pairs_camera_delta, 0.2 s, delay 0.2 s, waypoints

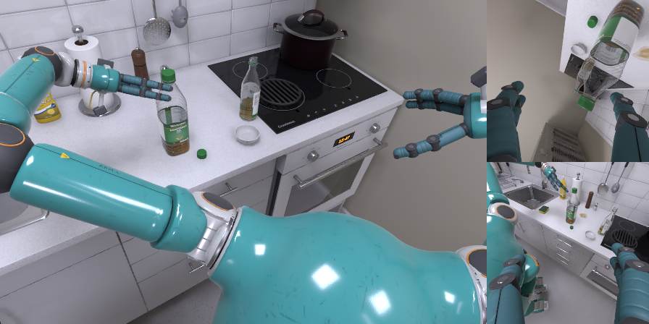R 303 -70 594, -77 6 64, 41 -72 56, 126, tips 0 -75 146, 12 74 147, -12 74 147. L -224 -178 798, 77 6 64, -61 -26 75, 126, tips 0 75 145, 12 -74 147, -12 -74 147. Camera 736, 7 -69 -72

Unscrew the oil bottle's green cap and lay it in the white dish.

L: position x=-13 y=+13 z=+32 rotation rx=-31.2 ry=+1.0 rz=-35.3
